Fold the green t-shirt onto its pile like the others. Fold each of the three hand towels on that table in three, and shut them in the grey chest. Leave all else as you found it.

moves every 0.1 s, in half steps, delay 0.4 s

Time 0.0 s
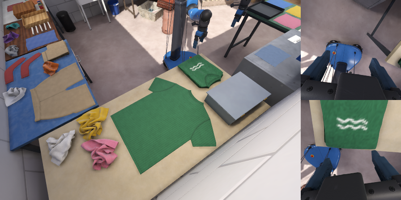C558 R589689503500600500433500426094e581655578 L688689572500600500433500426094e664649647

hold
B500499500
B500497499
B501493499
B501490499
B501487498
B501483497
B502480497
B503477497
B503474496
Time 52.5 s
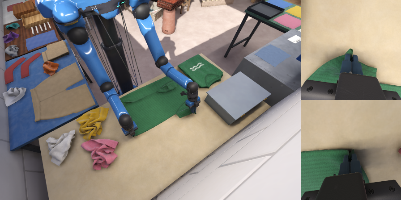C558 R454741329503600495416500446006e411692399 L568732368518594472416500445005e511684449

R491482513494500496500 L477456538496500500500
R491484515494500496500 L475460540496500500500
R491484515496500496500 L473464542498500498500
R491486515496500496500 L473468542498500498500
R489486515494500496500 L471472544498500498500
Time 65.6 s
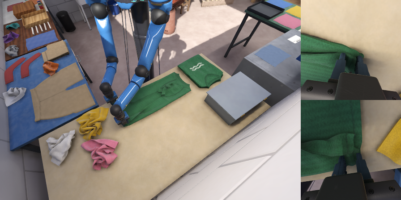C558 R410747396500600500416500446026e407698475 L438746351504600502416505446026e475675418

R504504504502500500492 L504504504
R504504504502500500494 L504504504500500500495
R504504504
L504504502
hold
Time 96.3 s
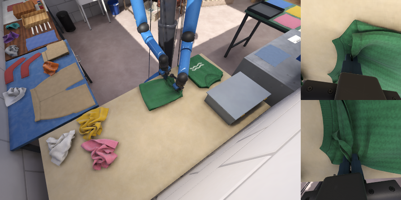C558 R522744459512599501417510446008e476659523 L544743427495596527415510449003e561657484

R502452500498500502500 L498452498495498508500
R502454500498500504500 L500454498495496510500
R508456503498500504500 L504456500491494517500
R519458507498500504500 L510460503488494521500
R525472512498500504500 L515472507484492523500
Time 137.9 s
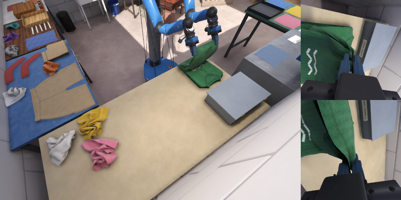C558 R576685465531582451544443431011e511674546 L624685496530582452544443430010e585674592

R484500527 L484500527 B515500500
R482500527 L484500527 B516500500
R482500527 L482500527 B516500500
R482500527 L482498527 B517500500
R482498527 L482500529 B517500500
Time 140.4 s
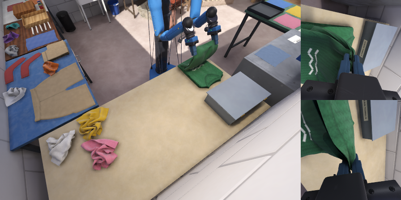C558 R576685466530582451544443431011e512687536 L624685496530582452544443430010e595687586

R491498513 L491500515 B508500500
R493500513 L493500513 B507500500
R495500510 L495498510 B505500500
R495500508 L495498508 B504500500
R494498506 L494500506 B504500500
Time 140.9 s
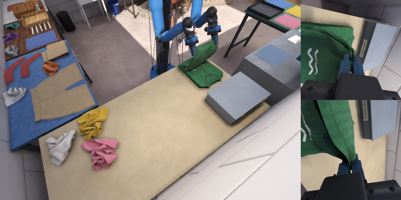C558 R576685466531582451544443431011e512688535 L624685496530582451544443431010e596688585

R496498506 L496500506
B501500500
hold
hold
hold
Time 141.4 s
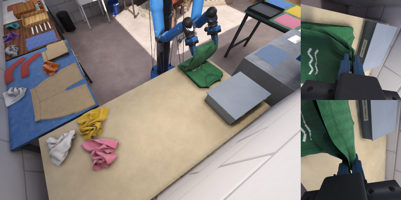C558 R576685466530582452544443431011e511688534 L624685496530582452544443430010e597688585

hold
hold
hold
R500494500 L500494500
R500480500e500482500 L500480500e500482500
R500464500e498464500 L500464500e500464502
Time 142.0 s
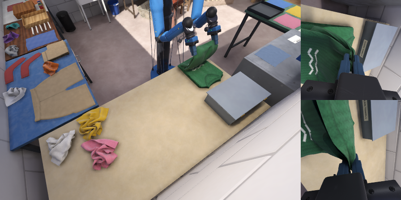C558 R576685466530582452544443431011e511688534 L624685496530582452544443430010e597688585

R498452502e502456500 L500452502e500456498
R498450502e504458496 L498450502e502458494
R500452500e504458496 L500452500e500458496
R500458500e500458500 L500458500e500458500
R500462500e498458502 L500462500e500460502
R500470500e494460504 L500470500e499460508
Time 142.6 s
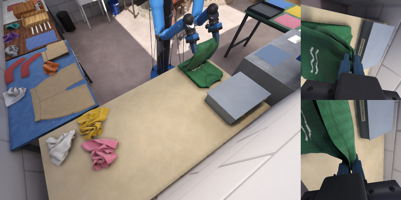C558 R576676466530582451544443431011e512680534 L624676496530582452544443430010e598679584

R500484500e494476504 L500484502e499476508
hold
hold
hold
hold
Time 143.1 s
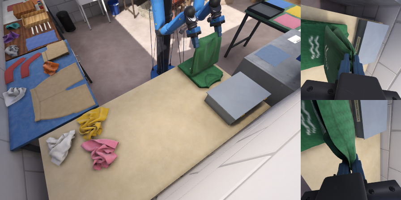C558 R576666466530582452544443431011e511669534 L624666496530582452544443430010e597669585

hold
hold
hold
hold
hold
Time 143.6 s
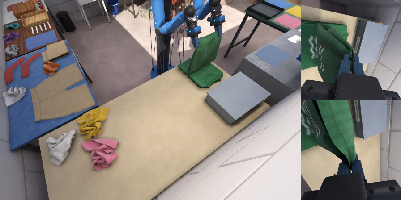C558 R576666466530582452544443431011e511670534 L624666496530582452544443430010e597669585

hold
hold
hold
hold
hold
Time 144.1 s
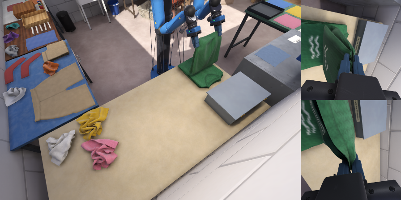C558 R576666466530582451544443431011e511670534 L624666496530582452544443430010e597669585

hold
hold
hold
hold
hold
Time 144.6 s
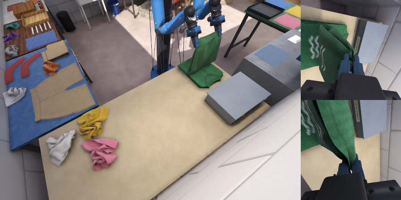C558 R576666466530582452544443431011e511670534 L624666496530582452544443430010e597669585

hold
hold
hold
hold
hold
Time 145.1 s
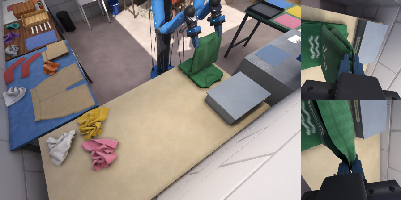C558 R576666466530582452544443431011e511670534 L624666496530582452544443430010e597669585

B499500500
B491500500
B477500500
B463500500
B452500500
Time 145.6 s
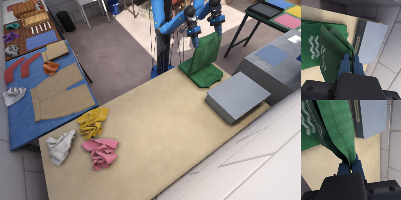C558 R576666466530582452544443431011e511670534 L624666496530582452544443430010e597669585

B445500500
B443500501
R498498502 B445500501
B452500500
B463500500
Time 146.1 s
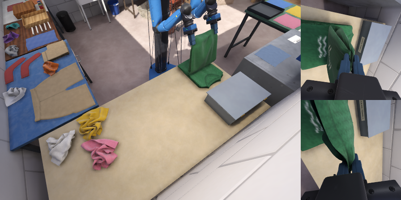C558 R567666481530582452544443430011e500670552 L615666511530582452544443430010e586669603

B476500500
hold
hold
hold
hold
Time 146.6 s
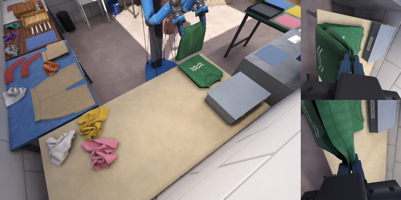C558 R552666505531582451544442431011e488670572 L600666535531582451544442431010e574669623

hold
hold
hold
hold
hold
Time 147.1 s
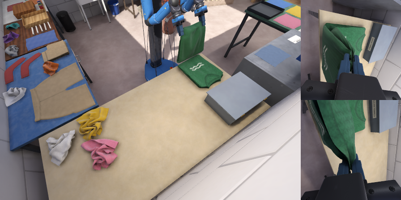C558 R553667503530582452544443430011e488670572 L601667533530582452544443430010e574669623

hold
R502504498 L502504498
R498514502e500514500 L500514502e500514500
R498528504e500532500 L498528504e500532500
R498540502e498542500 L498540502e500542502
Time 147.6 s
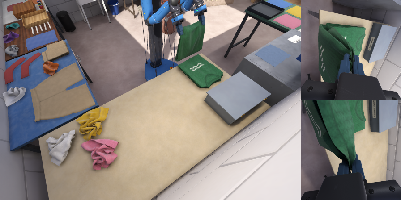C558 R552666505531582452544443431011e488670572 L600666535530582452544443431010e574669624

R500546500e496542502 L500546500e500542504
R500546498e498542502 L500546498e500542502
R500534498e504540496 L500534498e502540494
R500516500e506528494 L500516500e501526492
hold
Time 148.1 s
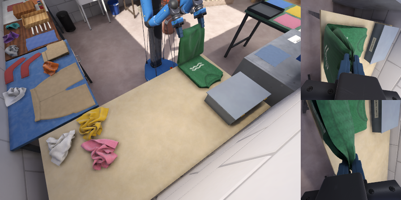C558 R552674505531582451544443431011e487678573 L600674535530582452544443431010e574677624

hold
hold
hold
hold
hold
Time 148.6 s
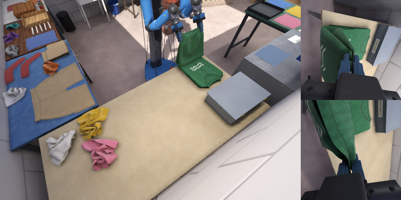C558 R552680504531582452544443431011e488683572 L600680534530582452544443431010e574683623

hold
hold
hold
hold
hold
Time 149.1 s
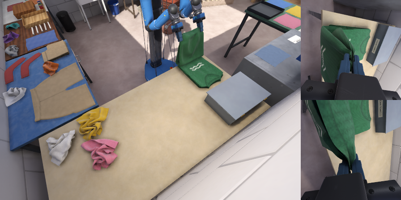C558 R552680504531582452544443431011e488683572 L600680534530582452544443431010e574683623

R505500492 L505498492
R512498479502500502500 L513498481
R520498466 L522498468502500502500
R525498460502500502500 L527498460504500502500
R527498456504500502500 L529500456504500502500
R527498458 L527500456502500502500
R527498458502500502500 L527498458502500502500
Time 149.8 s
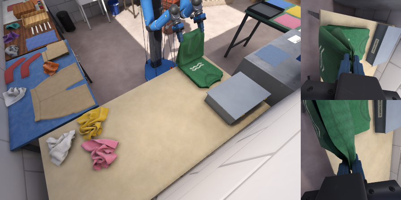C558 R555679500530583452544444430011e492682569 L603679531530582452544443430010e575682619

R527498458502500502500 L525498460502500502500
R527500458502500502500 L525498460502500502500
R527502458502500502500 L527500458502500502500
R527502458504500502500 L529502456502500502500
R527504458 L527504456504500502500
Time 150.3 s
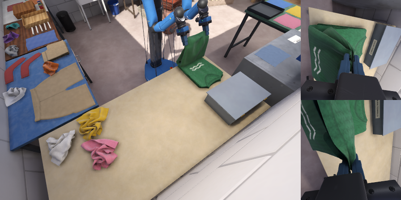C558 R563679488528585455545447429011e501679559 L610679518528585455545447428010e579679606

R525506458502500502500 L527506458
R525506458502500502500 L527506460502500502500
R527508458502500502500 L527508460502500502500
R525510460504500502500 L525510460502500502500
R525512460504500502500 L525512460502500502500
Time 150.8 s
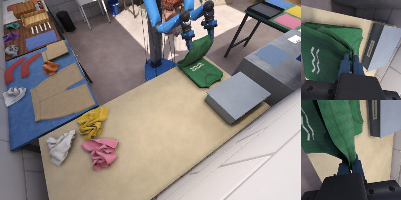C558 R570681476527587458546450427011e508674549 L618681506527587458546450427009e584674595

R525514460504500502500 L525514460504500504500
R525516460504500502500 L525518460504500504500
R523518464504500502500 L523520464504500502500
R518518471502500502500 L518516473
R512512479 L513510481502500502500
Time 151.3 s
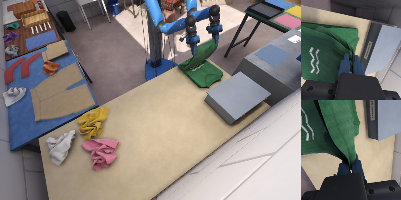C558 R577684465525589461547454425011e515668541 L625684495525589461547454425009e588668586

R505504492500500502500 L507506491
R500500500
hold
hold
hold
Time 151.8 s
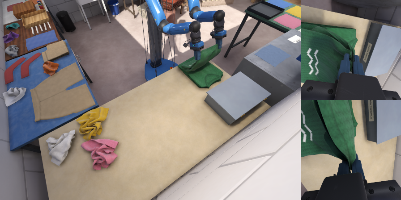C558 R582689458523590463548456424010e519663536 L630689488523590463548457424009e591663580

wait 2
R498500502 L498498502
R496498504 L496498504 B502500500
R494498506 L494498506 B504500500
R495500508 L495500508 B505500500
R495502510 L495502510 B506500500
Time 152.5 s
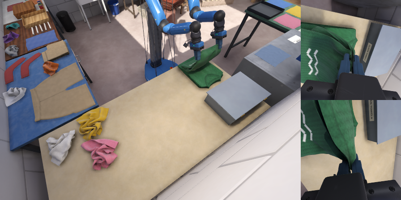C558 R582689458523590463548456424010e518664536 L630689488523590463548457424009e591663581

R493500513 L493500513 B507500500
R491498515 L491498515 B508500500
R489498517 L491498517 B509500500
R489500519 L489498519 B511500500
R489500519 L487500519 B512500500
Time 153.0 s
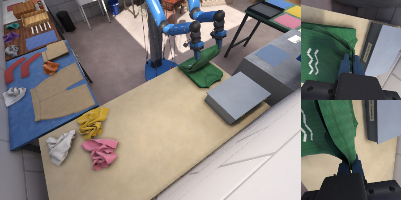C558 R582689458523590463548456424010e519665535 L630688488523590463548456424009e592665580

R487500519 L487502519 B512500500
R486500521 L488502521 B513500500
R486498523 L486500525 B514500500
R484500525 L484498527 B514500500
R484500525 L484500527 B514500500
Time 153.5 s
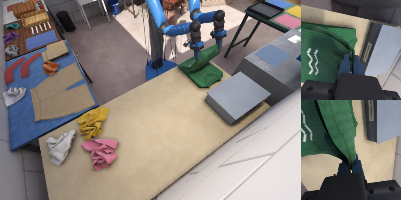C558 R582689458523590463548456424010e519669534 L630688488523590463548456424009e593668579

R482498527 L484498525 B515500500
R482500527 L484498527 B516500500
R482502527 L482500527 B517500500
R484500527 L482502527 B517500500
R482500527 L484500527 B517500500
